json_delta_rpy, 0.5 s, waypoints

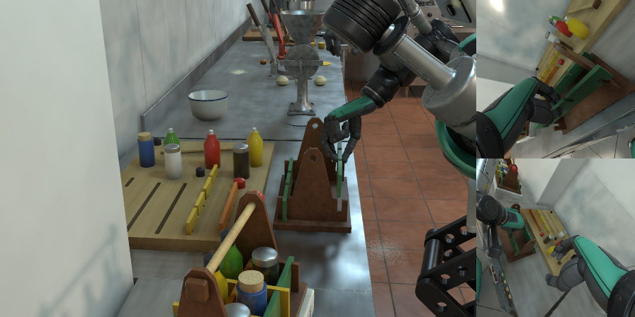R 385 -149 311, 5 5 -100, 63 77 7, 40, tips 15 19 124, 24 74 125, 6 75 125, -10 40 67, -21 39 60. L 342 79 120, -2 36 -93, -97 -24 -7, 3, tips 15 -37 124, 24 -54 126, 6 -55 125, -10 -43 56, -22 -42 50. Base. Camera 109 1164 549, 37 -85 -36, -92 -39 -3

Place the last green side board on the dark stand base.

{"right": {"position": {"x": 0.0, "y": 0.2, "z": 0.1}, "thumb": {"thumb_x": 0.1, "thumb_y": -0.2, "thumb_z": 0.0}, "index": {"index_x": 0.0, "index_y": 0.2, "index_z": 0.0}, "middle": {"middle_x": 0.0, "middle_y": 0.2, "middle_z": 0.0}, "ring": {"ring_x": -0.1, "ring_y": 0.3, "ring_z": -0.8}, "little": {"little_x": -0.1, "little_y": -0.3, "little_z": -0.5}}, "left": {"position": {"x": 0.4, "y": 0.2, "z": -11.1}, "rotation": {"roll": -1.0, "pitch": 0.2, "yaw": 0.3}, "grip": 0.00, "thumb": {"thumb_x": 2.1, "thumb_y": -16.1, "thumb_z": -5.4}, "index": {"index_x": -1.9, "index_y": 8.5, "index_z": -3.5}, "middle": {"middle_x": -1.1, "middle_y": 8.5, "middle_z": -4.6}, "ring": {"ring_x": -0.2, "ring_y": -0.3, "ring_z": -0.2}, "little": {"little_x": 0.4, "little_y": 0.0, "little_z": 0.0}}, "base": {"forward": -0.2, "left": 0.1, "turn_left": 0.0}}
